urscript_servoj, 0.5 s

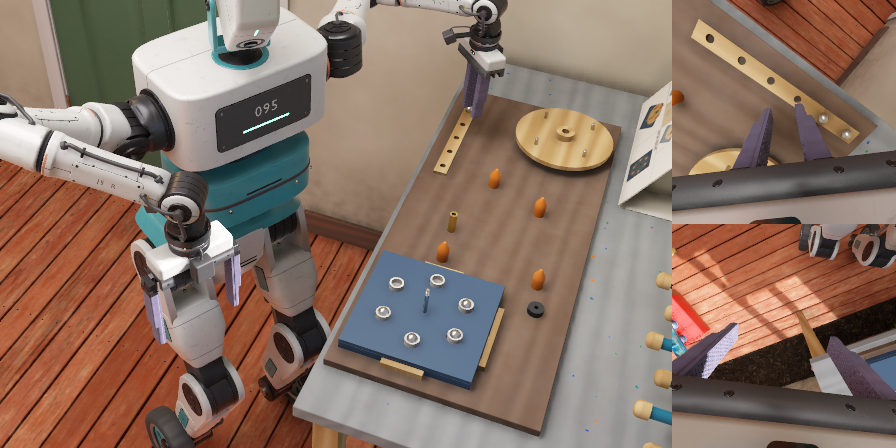R joints -22 128 28 125 120 -71 47, 350 -280 180, 0 0 -100, 0 100 0, 128. L joints 98 137 -91 113 -93 97 -129, 108 602 93, 1 -1 -100, -96 27 -1, 32. Torso joints 362. Base. Camera 1240 -733 1312, -56 47 -68, 61 79 4
servoj([-0.3858, 2.2367, 0.4959, 2.1867, 2.0982, -1.2474, 0.8204]) # right
rq_move(0) # right
servoj([1.7100, 2.3850, -1.5813, 1.9800, -1.6165, 1.6888, -2.2543]) # left
rq_move(191) # left
set_torso([0.362])
set_base([0.000, 0.000, 0.0000])

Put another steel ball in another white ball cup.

servoj([-0.3841, 2.2367, 0.4971, 2.1849, 2.1001, -1.2500, 0.8191]) # right
servoj([1.7247, 2.4390, -1.6714, 1.7795, -1.6815, 1.5964, -2.5034]) # left
set_base([0.000, 0.000, -0.0001])
